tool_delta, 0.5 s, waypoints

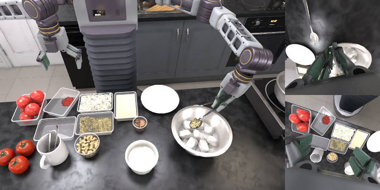R -303 468 587, 0 100 0, 99 0 10, 112. L 323 603 509, -22 97 -3, 61 11 -78, 11. Camera 761, 0 73 68, 100 -1 0

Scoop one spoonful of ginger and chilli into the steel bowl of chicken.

R500500500500500500501 L497499517485514504489
